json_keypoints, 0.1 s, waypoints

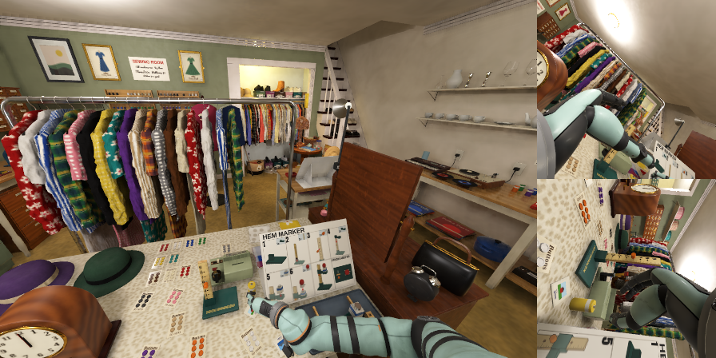R 460 -192 138, 74 -27 -62, 52 81 27, 35, tips 12 16 105, 20 63 105, 5 63 105. L 347 181 266, 21 -96 17, -92 -25 -30, 81, tips 13 10 103, 18 -89 104, 3 -89 105. Base. Camera 87 -40 779, 82 -40 -41, -43 -90 1
{"right": {"points": [372.0, -159.8, 212.6, 446.2, -214.2, 130.8, 474.7, -169.6, 145.4], "thumb": [12.4, 15.7, 104.5], "index": [20.0, 63.1, 105.2], "middle": [5.4, 63.1, 105.3]}, "left": {"points": [321.7, 296.5, 245.9, 300.8, 168.2, 251.2, 393.4, 193.8, 281.0], "thumb": [12.7, 10.3, 103.3], "index": [17.8, -89.0, 104.3], "middle": [3.4, -89.5, 105.3]}, "base": [0.0, 0.0, 0.000]}

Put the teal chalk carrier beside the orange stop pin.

{"right": {"points": [363.7, -223.9, 232.4, 416.6, -264.5, 128.9, 452.5, -227.5, 147.2], "thumb": [12.5, 15.1, 104.5], "index": [20.0, 62.4, 105.2], "middle": [5.4, 62.8, 105.3]}, "left": {"points": [322.3, 297.6, 246.2, 300.6, 169.4, 250.8, 393.1, 194.3, 281.4]}, "base": [0.1, -0.5, 0.000]}
